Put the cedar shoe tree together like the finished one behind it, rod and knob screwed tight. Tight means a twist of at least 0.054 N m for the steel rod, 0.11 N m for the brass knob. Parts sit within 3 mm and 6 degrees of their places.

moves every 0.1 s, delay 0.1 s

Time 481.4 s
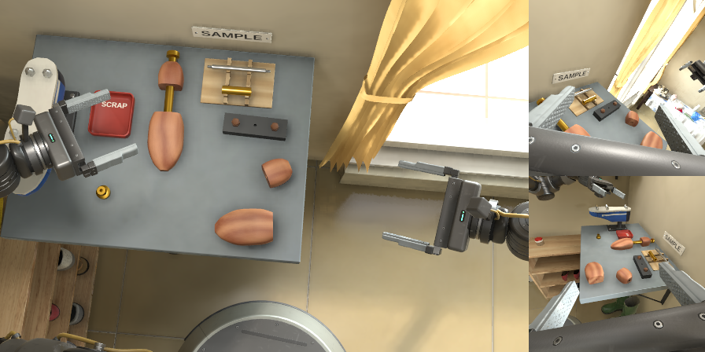C577 R558757303411534529521474594110e655759238 L445756336587520544548481414110e362763250

hold
R500503500 L500502500
R500509500e500509500 L500509500e500509500
R500518500e500518500 L500518500e500518500
R500524500e500524500 L500525500e500524500
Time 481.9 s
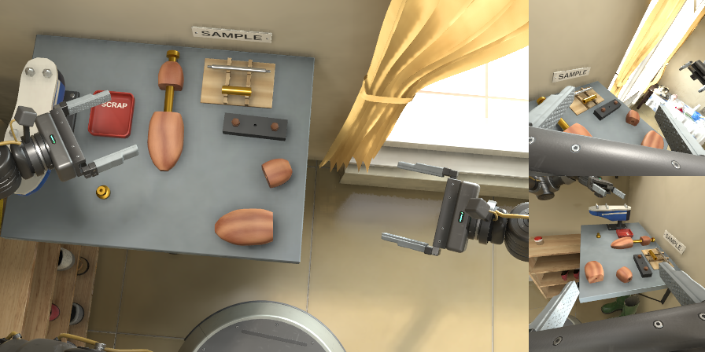C577 R558759303411534529521474594110e655760238 L445757336587520544548481414110e362764250

R500525500e500524499 L500525501e500524499
R500523500e500522499 L500523500e500523500
R500518500e500520501 L500517499e500520501
R500509500e500512502 L500509499e499512501
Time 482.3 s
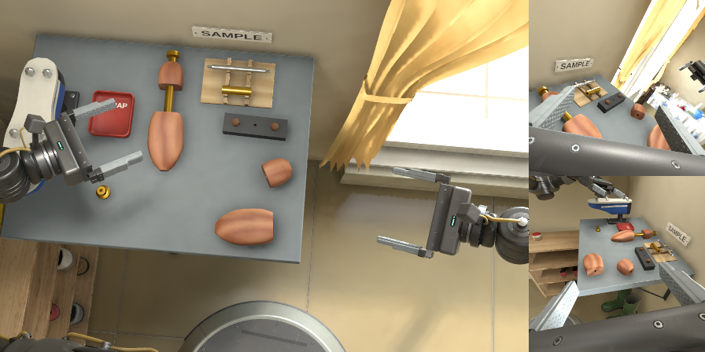C577 R558770303411534529521474594110e655770238 L445769336587520544548481414110e362774250

hold
hold
hold
hold
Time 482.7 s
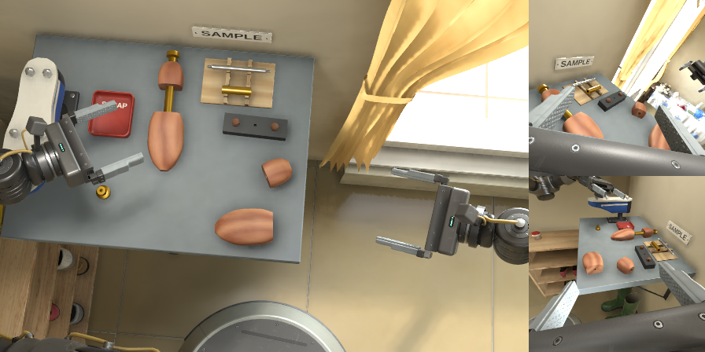C577 R558771303411534529521474594110e655773238 L445770336587520544548481414110e362777250

hold
B498500507
B495500520
B491500538
R498499499 L498500498 B488499553
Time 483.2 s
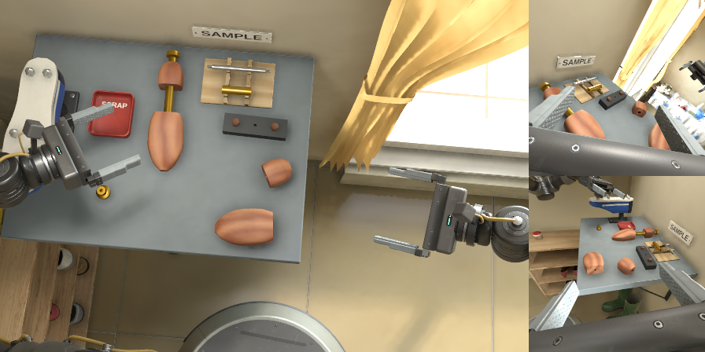C577 R556771304410534527519475595110e654773240 L442770334586520546550481415110e360777246

L497500498 B486499564
R498500499 B484499569
B483499570
B484499567
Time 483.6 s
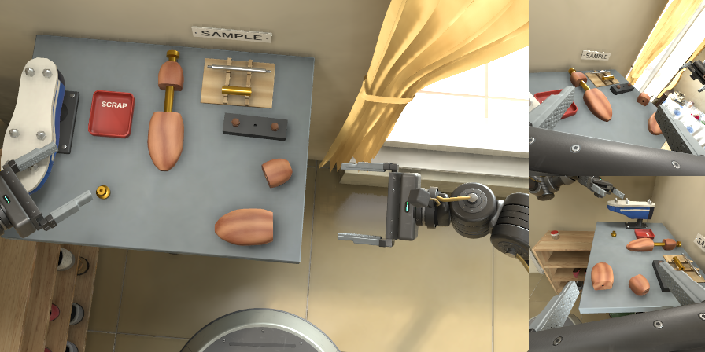C577 R538771305407534513504474597110e644773260 L422770318579520558562481424110e354777214

B486499560
B489499548
B492500533
R502500501 L501500502 B497500515
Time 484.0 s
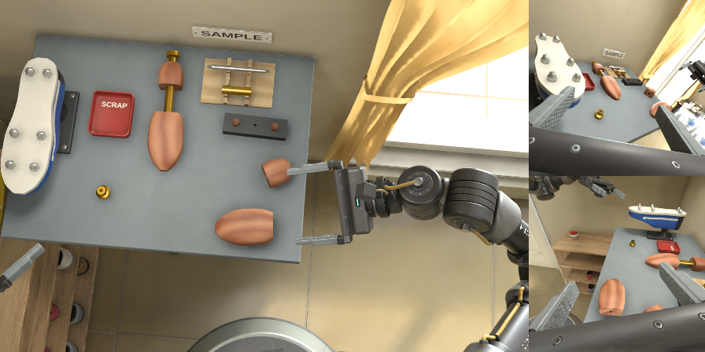C577 R516771302406534494485474595110e630773277 L399770291565520573576481438110e353777181

L503500503
hold
hold
L499500499
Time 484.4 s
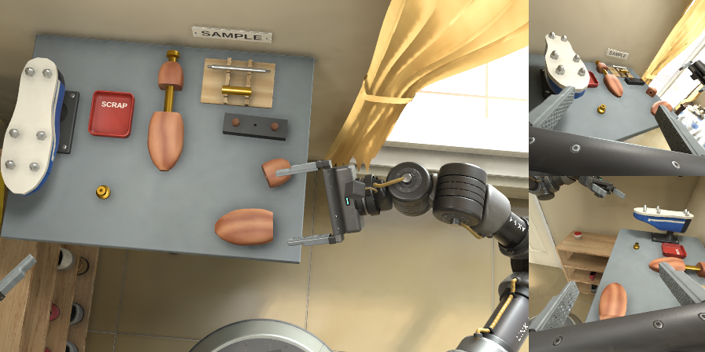C577 R513771302406534492482475595110e628773280 L397770289563520575577481440110e354777177

hold
hold
hold
R499500501497499500500 L504503501497500497500
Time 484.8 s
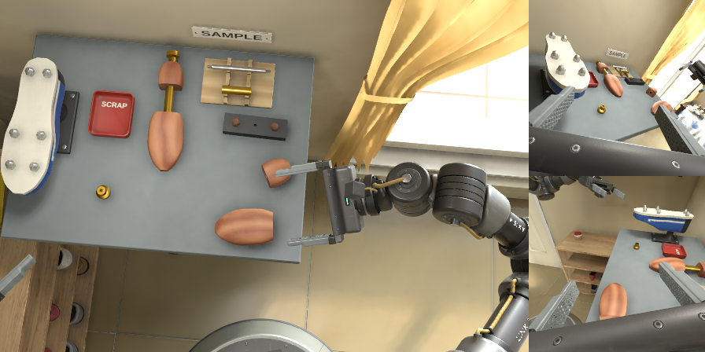C577 R513771302406534492482474595110e628773280 L397770289563520575577481440110e354777177

R498499501494498501500 L510506501492500493500
R495499503488496501500 L519512502485499487500
R493499505482494501460 L527516504479499482486
R491498506478492501460 L536519506475499479500
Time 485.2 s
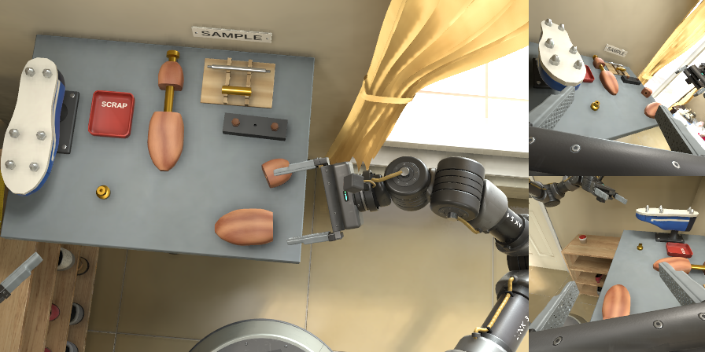C577 R512771302407533486479483596110e626773282 L401773289565522573575466443110e354778179

R489496508476491501460 L542519508472498476500
R486494510476492498460 L548514510471496476500
R483493512478492495460 L553508512471495475500
R479494515482494492460 L557502514472494475500
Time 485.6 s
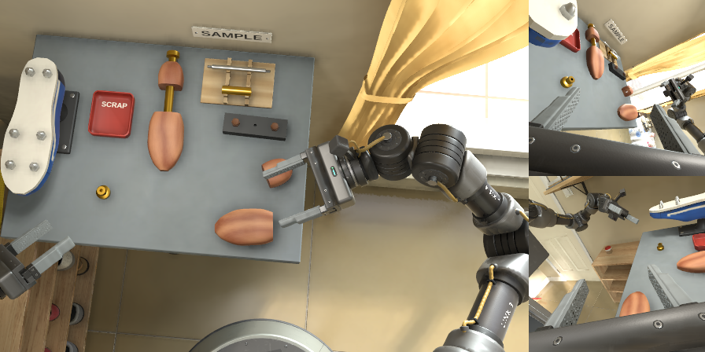C577 R509770305409525468469511595081e616774290 L415779292570525567561430462096e356784190

R476498520487496488468 L558498516472494475500
R474503525495500485500 L557494515472495476500
R473508530501503483500e466459527 L558494513470496476500
R477515535508505482500e471455521 L556497511469498480500
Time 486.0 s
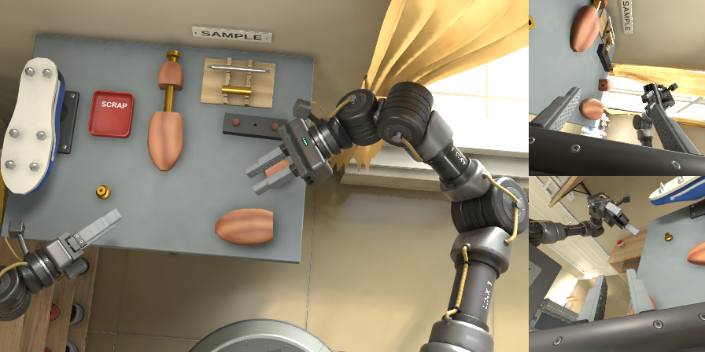C577 R498768314416530455467538586028e600764302 L442780299575525561527404505096e365794210

R482518540513507481500e474452517 L557500509467500484500
R488521545516508481500e474456513 L555505505465502490500
R495522548518509482500 L552508501464503496500
R502522550520508483500 L547510499464502502500e522463562
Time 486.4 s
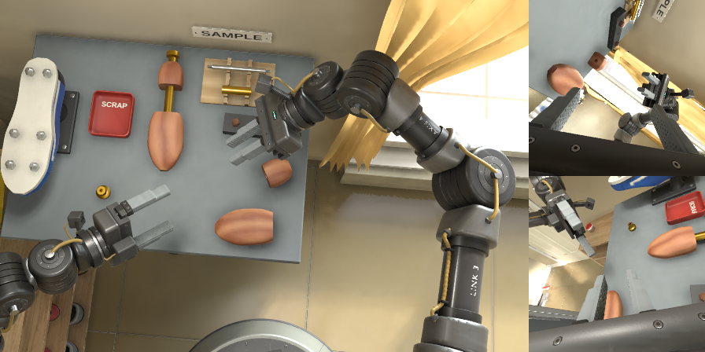C577 R490776330424557468484531594028e587746309 L466780303581532549504413550096e376794234

R507520551520508483500 L541511497464500507500e517447560
R512516551519507483500 L529511495466496513500e513434555
R516511549519507484500 L518511494469493517500e516427549
R520508548519506485500 L510509495471489521500e523420545
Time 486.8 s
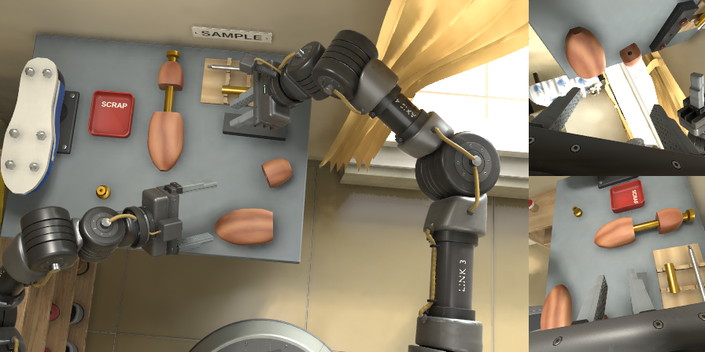C577 R492784351439579494499507600028e578735311 L483784303578557526509449586096e384775259

R522508547518506486500 L506509495473488523500e531422539
R518512543515505487500 L506511495477489522500e534435529
R511517537512504489500 L507515496481491518500e536452523
R500525527508503493500 L509521497488494511500e526471514
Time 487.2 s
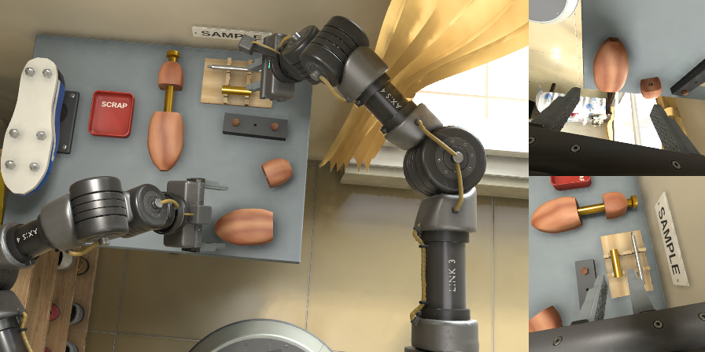C577 R500787370456588518506483598028e570728312 L487789301553584508503488599096e395745275

R492531519505502496500 L510525498494497506500e518485509
R490528512 L509522499e511499505
R492518507 L507513500e506503503
R497510502 L504507499
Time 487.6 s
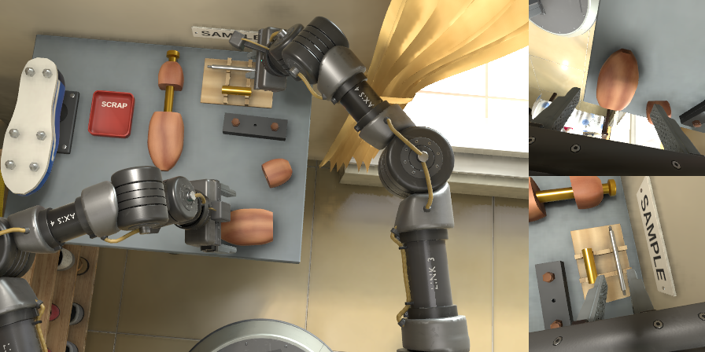C577 R498797378463589526508475596028e561732312 L490797300543590500498500600096e404737279

hold
hold
hold
R498503500 L502504500
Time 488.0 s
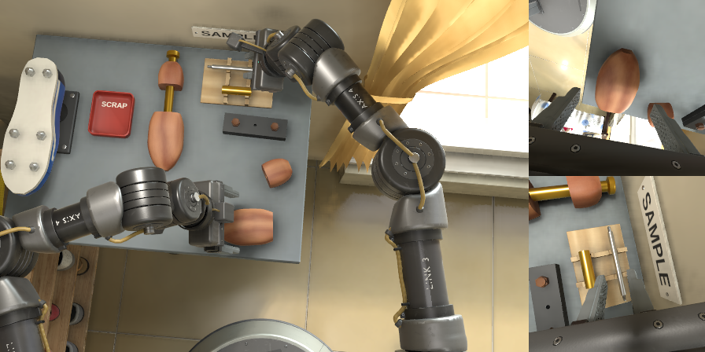C577 R497800379463589527508474596028e559734312 L492800300543590501498500600096e405738279

R497506501 L504508500
R495511503 L507514499
R494515504 L509519499
R493517505501499500500 L511522499
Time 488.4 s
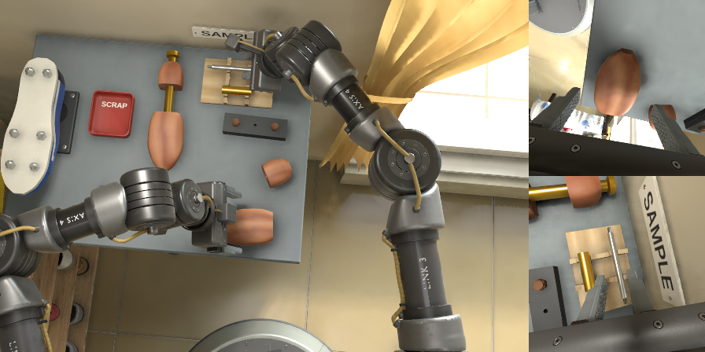C577 R496802380463589527508475596028e557735312 L493803300543590501498500600096e406740280

R493516505 L511521500
R493515505500500500500 L509518500
R494514504 L507514500
R495509503 L504509500
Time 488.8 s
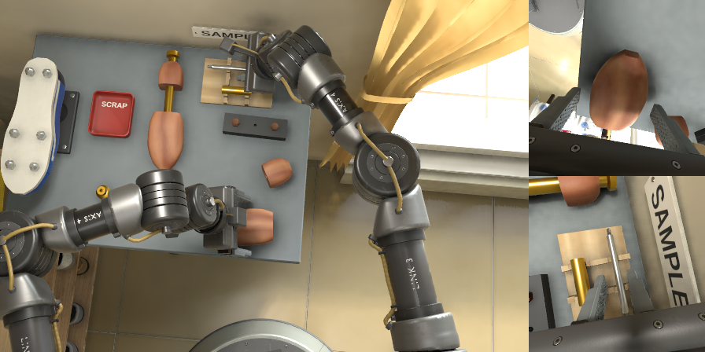C577 R493809382462589527507474596028e550739311 L498811300543590500499500600096e410746281

R498506502 L502506500
hold
R500501500
hold
